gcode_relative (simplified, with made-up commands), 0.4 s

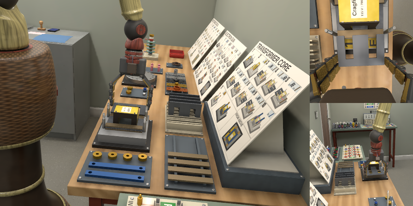R 438 -246 47, -8 -16 -98, -91 42 1, 119. Base. Camera 113 -1156 498, 39 83 -41, 92 -39 9

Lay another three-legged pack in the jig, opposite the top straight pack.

G91 G1 X-11.6 Y-24.5 Z-2.1 A0.0 B0.0 C0.0 S109.9
